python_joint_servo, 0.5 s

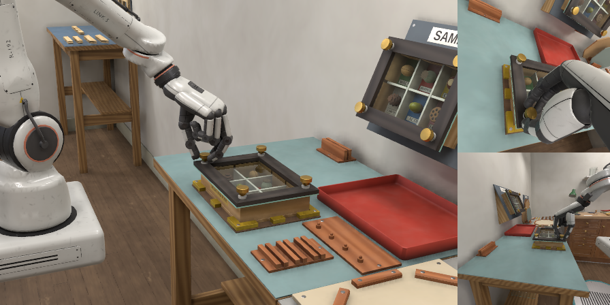R joints -26 -13 139 -61 51 77, 467 82 94, 0 -1 -100, 85 -53 0, 19, tips 22 47 177, 34 87 179, 9 88 178, -14 57 94, -30 55 84. Torso joints 469. Base. Camera 14 -1145 555, 37 87 -33, 92 -39 1
arm.servo_j([-0.446, -0.229, 2.421, -1.068, 0.887, 1.338])
arm.gripper.move(0.019)
arm.move_thumb(0.022, 0.047, 0.177)
arm.move_index(0.034, 0.087, 0.179)
arm.move_middle(0.009, 0.088, 0.178)
arm.move_ring(-0.014, 0.057, 0.094)
arm.move_little(-0.030, 0.055, 0.084)
torso.move(0.469)
base.move(0.000, 0.000, 0.000)

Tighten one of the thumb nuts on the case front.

arm.servo_j([-0.525, 0.013, 2.177, -1.088, 1.410, 1.690])
arm.gripper.move(0.002)
arm.move_thumb(0.023, 0.062, 0.171)
arm.move_index(0.032, 0.077, 0.175)
arm.move_middle(0.009, 0.081, 0.175)
arm.move_ring(-0.014, 0.057, 0.087)
arm.move_little(-0.029, 0.057, 0.078)
